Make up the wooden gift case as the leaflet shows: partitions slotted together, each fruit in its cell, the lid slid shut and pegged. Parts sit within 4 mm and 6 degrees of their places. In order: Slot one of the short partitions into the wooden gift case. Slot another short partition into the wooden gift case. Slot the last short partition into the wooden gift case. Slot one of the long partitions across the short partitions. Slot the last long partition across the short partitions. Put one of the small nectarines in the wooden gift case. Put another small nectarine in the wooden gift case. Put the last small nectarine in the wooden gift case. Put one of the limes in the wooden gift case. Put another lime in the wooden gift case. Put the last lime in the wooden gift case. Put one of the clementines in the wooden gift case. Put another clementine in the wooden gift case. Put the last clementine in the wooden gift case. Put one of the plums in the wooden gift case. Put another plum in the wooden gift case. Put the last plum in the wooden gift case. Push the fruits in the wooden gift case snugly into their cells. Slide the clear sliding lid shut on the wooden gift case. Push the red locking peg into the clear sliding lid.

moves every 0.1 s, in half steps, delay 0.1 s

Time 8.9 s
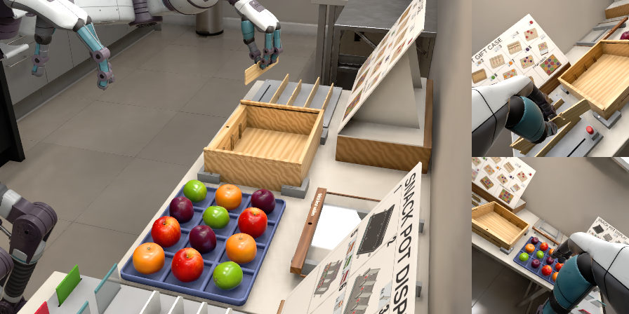C530 R423590483500600499595500470119t521486652i530630654m506630655e340572397 L515629595505600497418505557000t522451653i533433654m510434654e423617693

L496498418500538502500
L496498418498538500500
L496496418498538500500
L495496420500538500500
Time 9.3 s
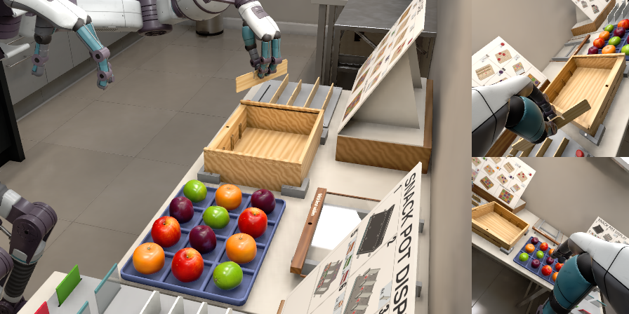C530 R423590483500600499595500470119t521486652i530630654m506630655e340572397 L514629577503600496437505578000t522451653i533433654m510434654e433621681

L497498420500538500500e540504435
L498498418500538500500e541500431
L496496418500536500500
L496498418500536500500
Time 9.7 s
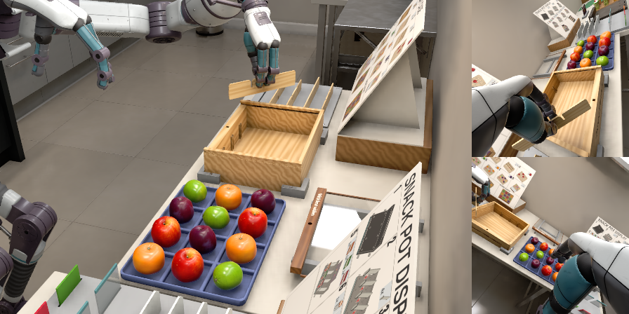C530 R423590483500600499595500470119t521486652i530630654m506630655e340572397 L514628560502600495462505592000t522451653i533433654m510434654e442622667

L496496418498538500500
L496496418498538500500
L498496418500538500500
L495498420502538500500
